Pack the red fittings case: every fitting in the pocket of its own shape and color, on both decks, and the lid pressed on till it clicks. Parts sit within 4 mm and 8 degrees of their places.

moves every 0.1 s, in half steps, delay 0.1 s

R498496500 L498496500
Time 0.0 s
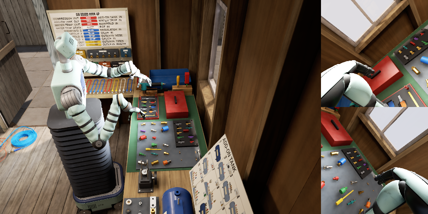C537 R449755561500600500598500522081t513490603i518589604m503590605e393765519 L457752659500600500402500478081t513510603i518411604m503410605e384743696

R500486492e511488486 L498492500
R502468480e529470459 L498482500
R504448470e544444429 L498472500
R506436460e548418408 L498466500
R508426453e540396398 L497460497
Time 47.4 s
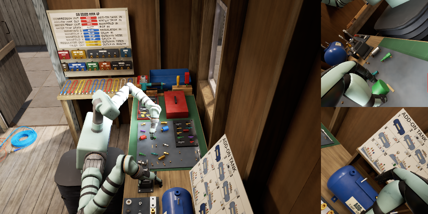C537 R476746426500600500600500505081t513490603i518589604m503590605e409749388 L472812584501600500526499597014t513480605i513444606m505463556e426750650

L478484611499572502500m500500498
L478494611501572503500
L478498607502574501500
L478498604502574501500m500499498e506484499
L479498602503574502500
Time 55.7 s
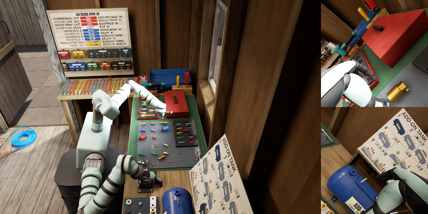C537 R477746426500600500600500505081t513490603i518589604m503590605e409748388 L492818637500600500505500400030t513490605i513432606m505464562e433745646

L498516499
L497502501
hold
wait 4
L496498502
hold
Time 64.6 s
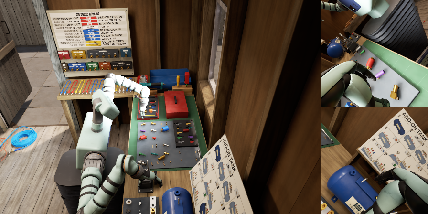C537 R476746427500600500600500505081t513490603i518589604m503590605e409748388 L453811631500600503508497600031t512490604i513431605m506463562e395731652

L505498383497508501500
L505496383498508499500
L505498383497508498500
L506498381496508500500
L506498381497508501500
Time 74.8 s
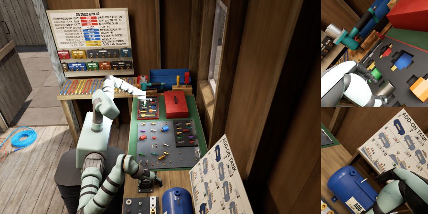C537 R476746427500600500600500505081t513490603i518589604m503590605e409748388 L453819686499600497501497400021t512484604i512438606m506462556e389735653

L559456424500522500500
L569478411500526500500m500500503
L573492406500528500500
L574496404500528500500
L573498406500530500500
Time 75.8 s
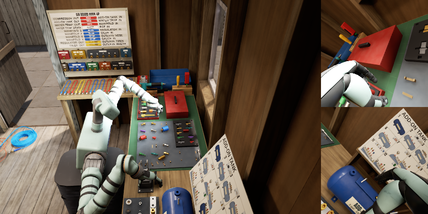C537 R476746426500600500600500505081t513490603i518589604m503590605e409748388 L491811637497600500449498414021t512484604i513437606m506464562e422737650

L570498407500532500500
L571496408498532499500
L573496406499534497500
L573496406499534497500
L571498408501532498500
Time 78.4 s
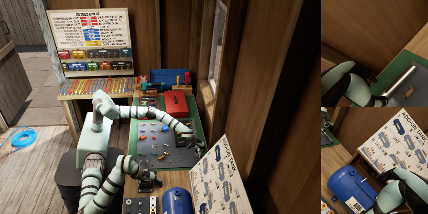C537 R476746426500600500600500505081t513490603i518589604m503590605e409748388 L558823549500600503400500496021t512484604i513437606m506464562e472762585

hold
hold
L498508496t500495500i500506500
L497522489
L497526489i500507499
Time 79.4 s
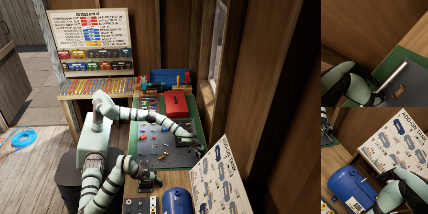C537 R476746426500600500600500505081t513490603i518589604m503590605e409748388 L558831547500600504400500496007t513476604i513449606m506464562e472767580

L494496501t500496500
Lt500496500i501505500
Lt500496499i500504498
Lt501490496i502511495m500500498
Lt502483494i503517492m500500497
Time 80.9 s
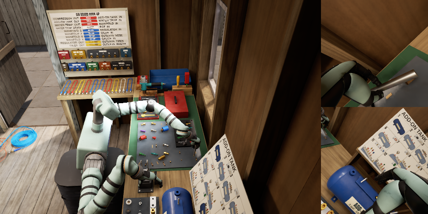C537 R476746426500600500600500505081t513490603i518589604m503590605e409748388 L545816557500600503402501481001t511471603i518453605m506463554e470750601

L406494576501470503500t507484494i500518491m500499499
L406496576501468503500
L404498575501466503500
L404498575501466503500i503516493
L406496576501468503500
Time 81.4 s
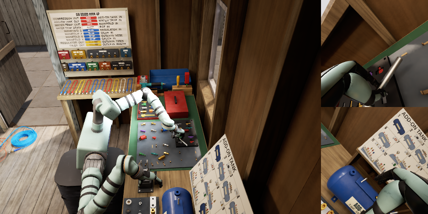C537 R476746426500600500600500505081t513490603i518589604m503590605e409749388 L520815577500600503412501453002t517473604i514454605m506462553e459741621

L406504576501470503500t500482494
L408520572501470503500t499482494i500517492
L425538559501474503500
L451554540501480503500
L472556523501486503500
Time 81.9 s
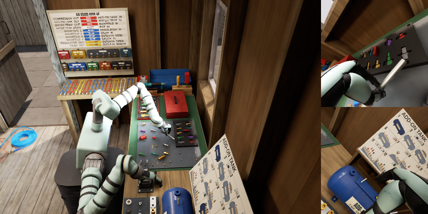C537 R476746426500600500600500505081t513490603i518589604m503590605e409749388 L499823594498600502426500432002t515473604i514453605m506462553e450742633

L488544509
L496528502500498500500
L497510501
hold
hold
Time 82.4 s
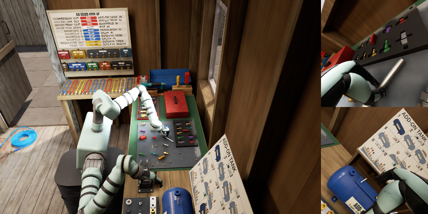C537 R476746426500600500600500505081t513490603i518589604m503590605e409749388 L498830595498600503428500430002t515473604i514453605m506462553e451746633

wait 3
L500498500
hold
L498496499
hold
hold
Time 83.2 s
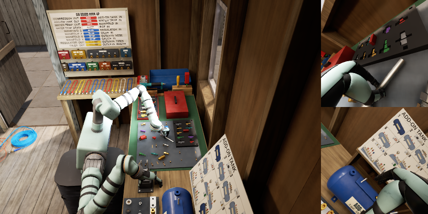C537 R476746426500600500600500505081t513490603i518589604m503590605e409749388 L498830595498600503428500430002t515473604i514453605m506462553e451746633

L499498502499500502500t500486495i502513495
Lt500495499i501504499
L499498502497500501500t500501500i500499500
L497496501496500502500t500502500
L497494501i500499500
L499490502t500502500i499498500
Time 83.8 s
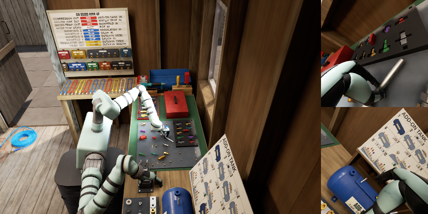C537 R476746426500600500600500505081t513490603i518589604m503590605e409749388 L498830595496600501428497430006t515475605i513451605m506462553e450746633

L500470500500496500500t500505500i499493500m500500501
L498454499500488500500t499511500i499487500m500501504
L498460499501464498500t499508500m500501503
L500476500501438498500t498505500m500501506
L501486498500428500500t499501500m499500505
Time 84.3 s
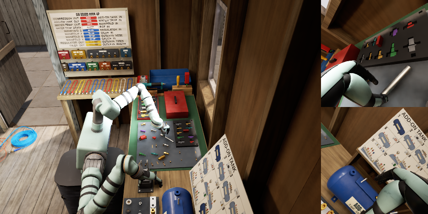C537 R476746426500600500600500505081t513490603i518589604m503590605e409748388 L498823595496600500444498417020t514484605i512439605m506463556e453742630

L501486498501426498500m499500505e532516468
L501486498501426498500e529518469
L498488499501426498500m500500502
L498488499501426498500
L501490498501426498500
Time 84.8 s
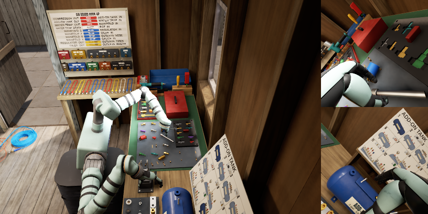C537 R476746426500600500600500505081t513490603i518589604m503590605e409749388 L499820594499600498513498401021t513484605i512437605m505464562e459746622

L502488497501428498500
L502490497501428498500
L502492497501426498500
L503492495503426499500
L505492496503428499500
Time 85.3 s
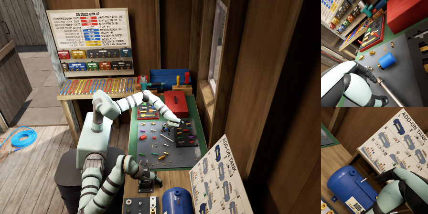C537 R476746426500600500600500505081t513490603i518589604m503590605e409749388 L500817593501600500575499434021t513484605i512437605m505464562e463750618

L505494496501428498500
L505494496501426498500
L504496493502426501500e498540503
L504500493502428501500e494546506
L505502496500428500500
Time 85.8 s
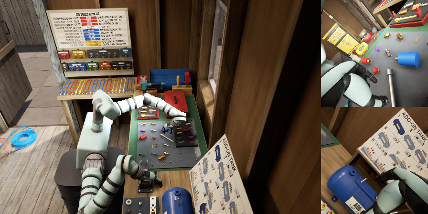C537 R476746426500600500600500505081t513490603i518589604m503590605e409749388 L502817591500600503600500500021t513484605i512437605m505464562e462760619

L504504498500428500500
L502508497502426501500
L502510497502426501500
L501512498500430500500
L497516501500452500500
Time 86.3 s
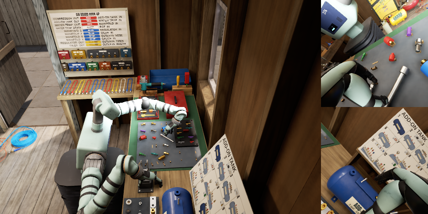C537 R476746426500600500600500505081t513490603i518589604m503590605e409749388 L504819590497600503576500565021t513484605i512437605m505464562e456773626

L497520501500474500500
L498514499
L498504499500498500500
hold
hold
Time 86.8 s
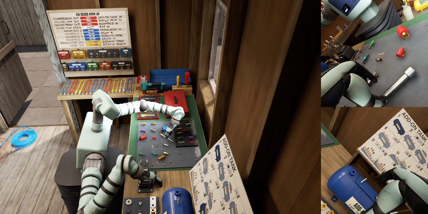C537 R476746426500600500600500505081t513490603i518589604m503590605e409748388 L504823590496600503562500578021t513484605i512437605m505464562e454777627

L491510506498502499500t499497500i500504500
L485522512499504497500t499495500i500506500
L486526510499504497500t500495500i500506500
L491524506t500495500i500506500
L496518502t500495500i500506500
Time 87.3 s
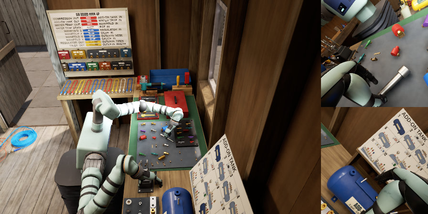C537 R476746426500600500600500505081t513490603i518589604m503590605e409748388 L502828591498600502564500577014t513480605i513443606m505464562e451779628

L497512501t500496500i500506500
L497506501t500496500i501506500
Lt500495500i501506500
Lt500495500i501507500
Lt500495500i501508499
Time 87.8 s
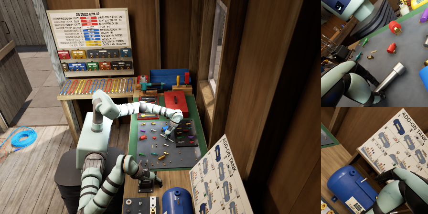C537 R476746426500600500600500505081t513490603i518589604m503590605e409748388 L502831591498600502564500577004t513473605i513449606m505464562e451780628

Lt500497499i501507498
Lt501490497i502513495m500500498
Lt502483493i504519491m500500497
Lt502480492i504520491
L497494501t502480492i504520491m500500497
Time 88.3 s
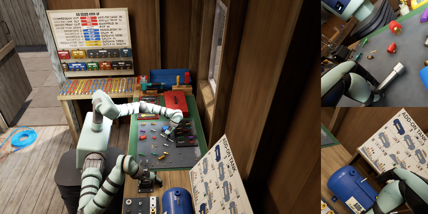C537 R476746426500600500600500505081t513490603i518589604m503590605e409748388 L502831591497600502564500577002t513472604i513452606m505464560e451780628

L497472501m500500497
L497448505500504500500t502481493
L489428526500518500500m500500497
L481418549500532500500
L472432575499542502500
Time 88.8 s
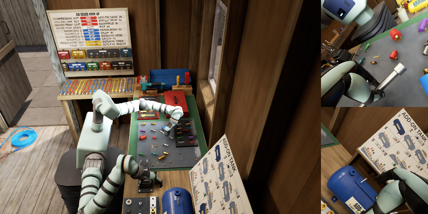C537 R476746426500600500600500505081t513490603i518589604m503590605e409748388 L500819596498600503571499570001t513472604i513452606m505463556e451770632

L465456598499548502500m500500498
L460476609500550500500
L458490613500552500500
L459496616499556502500m500499498
L459496616500558500500
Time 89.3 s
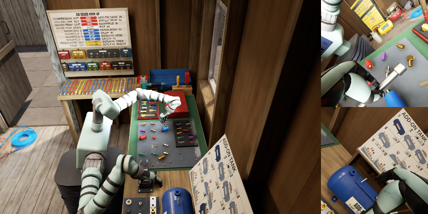C537 R476746426500600500600500505081t513490603i518589604m503590605e409748388 L491811624500600502595500530001t513472604i513452606m505463554e444752640

L458496613502558501500
L458496613502560501500e466478521
L459496616500562500500
L459498616502562501500
L460498614502560501500
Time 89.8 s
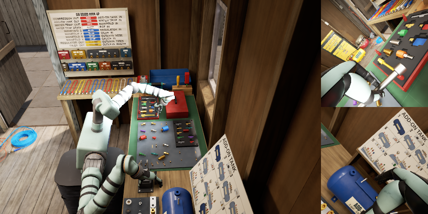C537 R476746427500600500600500505081t513490603i518589604m503590605e409748388 L481811656501600500597499474002t513472604i513452606m505462553e433745646

L458498613502562501500
L457496615503562499500
L459496616501560498500
L460496614500558500500
L460496614502558501500
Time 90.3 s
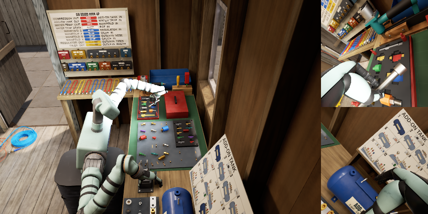C537 R476746427500600500600500505081t513490603i518589604m503590605e409748388 L471811687501600500567499426002t513472604i513452606m505462553e417742652

L460496614503556499500
L458498613501554498500
L459504611501552498500
L462514606503548499500
L472532579503540499500
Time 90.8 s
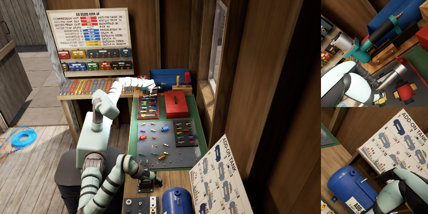C537 R476746427500600500600500505081t513490603i518589604m503590605e409748388 L461812719499600499522499403002t513472604i513452606m505462553e409744654

L480546551504530498500
L489544526502518497500
L495532508501508498500
L497516501
hold
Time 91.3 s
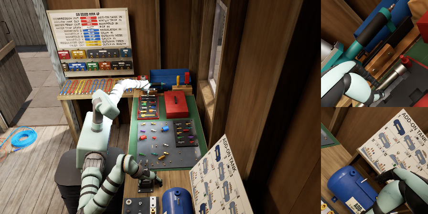C537 R476746427500600500600500505081t513490603i518589604m503590605e409748388 L458824729500600499503499400002t513472604i513452606m505462553e412750655

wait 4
L499496497
hold
hold
hold
L497498498500498496500t503480492
L494502499501496491500
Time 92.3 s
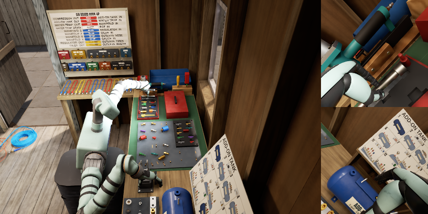C537 R476746427500600500600500505081t513490603i518589604m503590605e409748388 L458824728500600500503500400002t513472604i513452606m505462553e411750655

L494508499500498493500
L497512498
L498510499
L501504498
L499500497
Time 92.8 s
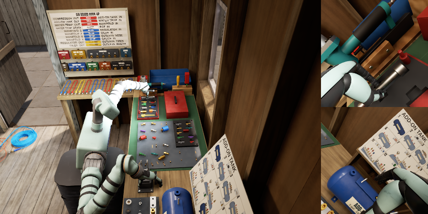C537 R476746427500600500600500505081t513490603i518589604m503590605e409748388 L457827728504600500505499400002t513471604i513452606m505462553e411751655

hold
hold
hold
L500496500t502490497i502510497
L500496500498502499500t500501500i500501500
Li500499500
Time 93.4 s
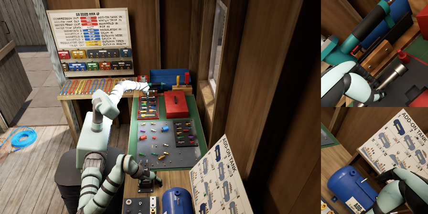C537 R476746427500600500600500505081t513490603i518589604m503590605e409748388 L458827728504600499504499400002t513471604i513451606m505462553e411751655

L497494501497500501500t500502500i500499499
Lt500501500i500498500
L497488498t500502500i499498500
L498466496t500508500i499491500m500501504
L502444489t500513500i499487499m500501503
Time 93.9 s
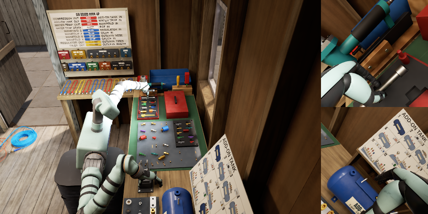C537 R476746427500600500600500505081t513490603i518589604m503590605e409748388 L457826728504600498504497400007t513475605i513449606m505462553e410750655

L511432464500496500500t500517500i500483499m500501506
L521432436500494500500t500517500i500483500m500500504
L529450412500492500500t500511500m500500505
L534474396499492502500m500500504
L537490391499492502500
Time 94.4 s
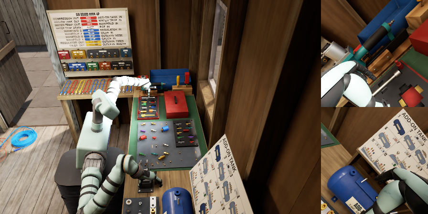C537 R476746427500600500600500505081t513490603i518589604m503590605e409748388 L463811713504600499509498400037t513495605i512427606m505463560e402739654

L538496389499490502500
L539498388499488502500
L539498388499490502500
L538498387499490502500
L538498387498490503500e548508495
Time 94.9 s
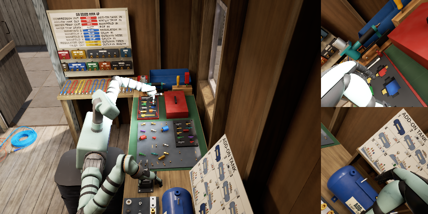C537 R476746427500600500600500505081t513490603i518589604m503590605e409748388 L473810682503600500518499402039t513496605i513426606m505464562e407739654

L538500389498490503500e559510492
L538498389499488502500
L538498387499488502500
L539498388499490502500
L538500389498490503500
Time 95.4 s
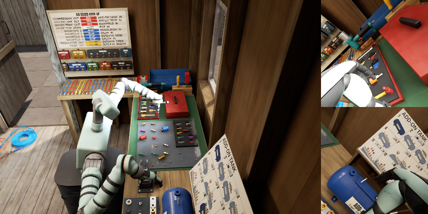C537 R476746427500600500600500505081t513490603i518589604m503590605e409748388 L483810651502600500528500404039t513496605i513426606m505464562e424743650

L537498391498490503500
L537498391499492502500e585504454
L534502396500492500500e582500447
L527516415499494502500e567506452
L518532441499496502500e554516458
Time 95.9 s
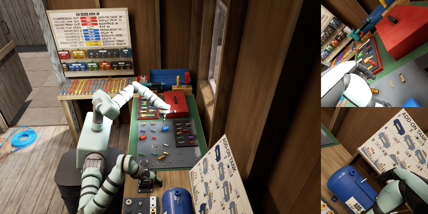C537 R476746426500600500600500505081t513490603i518589604m503590605e409749388 L493812622500600500536500407039t513496605i513426606m505464562e445744638

L509534470
L501528491498498499500
L497516501
hold
L497498501
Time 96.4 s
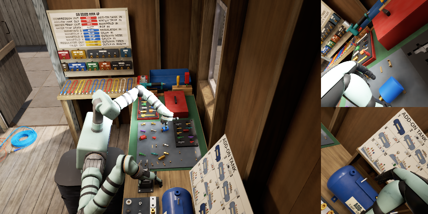C537 R476746426500600500600500505081t513490603i518589604m503590605e409748388 L495819616500600500538500408039t513496605i513426606m505464562e450748634

hold
hold
hold
L498498503
hold
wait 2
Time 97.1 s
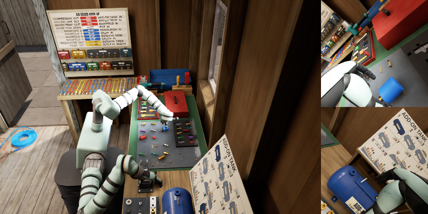C537 R476746426500600500600500505081t513490603i518589604m503590605e409748388 L495819616500600500538500408039t513496605i513426606m505464562e449748635

L504510505t500496500i500503500
L510522506500502500500
L510526506t500496500
L504526505t500497500i500503500
L501520503t500497500i500503500
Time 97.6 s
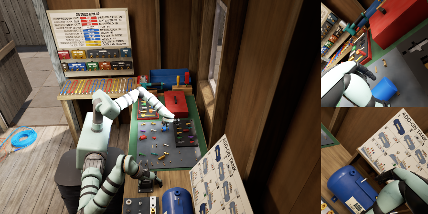C537 R476746426500600500600500505081t513490603i518589604m503590605e409748388 L497825617499600500538500407033t513492605i513429606m505464562e451752634

L498512499t500497500
L498504499t500496500i500504500
Lt500496500
Lt500496500i500505500
Lt500496500i500506500
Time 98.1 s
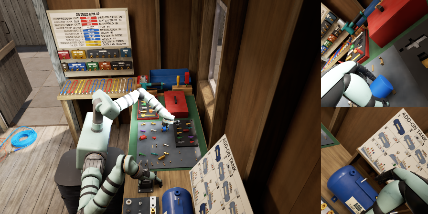C537 R476746426500600500600500505081t513490603i518589604m503590605e409748388 L498827617500600500538500407026t513487605i513434606m505464562e451753633

Lt500496500i500506500
Lt500496500i500507500
Lt500499500i500503500
L497498501t500495499i501507498
L497494501t501489498i502512497m500500497
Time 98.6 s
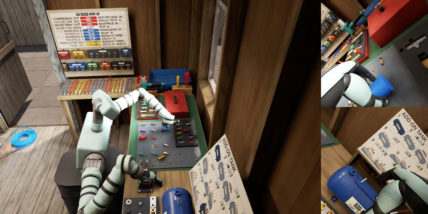C537 R476746426500600500600500505081t513490603i518589604m503590605e409748388 L497827617500600500538500407022t513485605i513439606m505464562e451753633

L498474503t501485497i502515496
L496450507i501513497
L486432529500504500500t501485497i501514497m500500497
L477428559500508500500
L467448588500512500500m500500497
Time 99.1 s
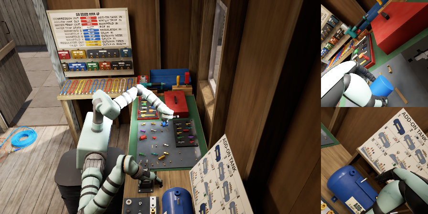C537 R476746426500600500600500505081t513490603i518589604m503590605e409748388 L495814624500600500535500406020t513484604i513440606m505463558e444744638

L461474608500514500500
L460488614502514501500i502515496m500500497
L459494616502514501500
L458498613500516500500
L458498613500516500500t501486497m500499498
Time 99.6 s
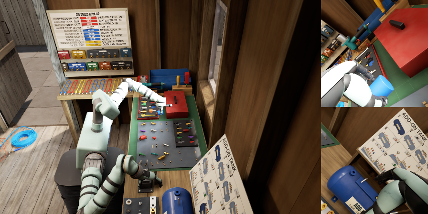C537 R476746427500600500600500505081t513490603i518589604m503590605e409748388 L485811655500600499521499402020t513484604i513440605m505463554e422740650

L457496615501514498500
L458496613501514498500
L460498614503514499500
L460504609503514499500
L467520588500512500500
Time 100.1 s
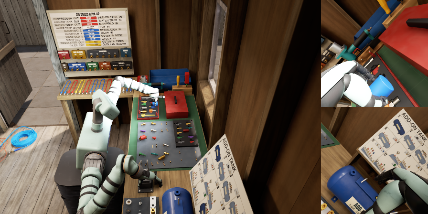C537 R476746427500600500600500505081t513490603i518589604m503590605e409748388 L474812687499600500507500400021t513484604i513441605m505462553e407739654

L477536563501508498500
L488540535501504498500
L496534510
L498518499
hold
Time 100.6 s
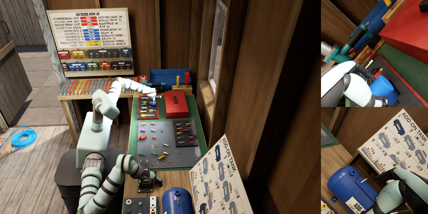C537 R476746427500600500600500505081t513490603i518589604m503590605e409748388 L471821696499600500503500400021t513484604i513441605m505462553e408741654

hold
hold
hold
L500498500500502500500
L500500500
L500504500501500503500
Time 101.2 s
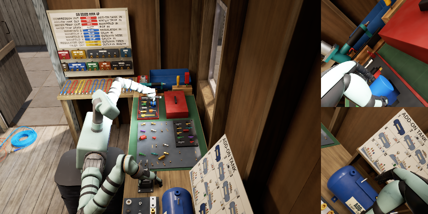C537 R476746427500600500600500505081t513490603i518589604m503590605e409748388 L471821696499600500502500400021t513484604i513441605m505462553e409741654

L499514502
L498526499
L498526499
L498514499500500500500
L498504499
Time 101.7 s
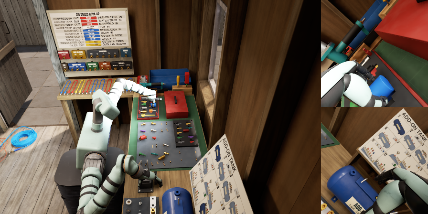C537 R476746427500600500600500505081t513490603i518589604m503590605e409748388 L472827696498600500502500400021t513484604i513441605m505462553e412744654

hold
hold
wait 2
L497496498
L498496496
hold
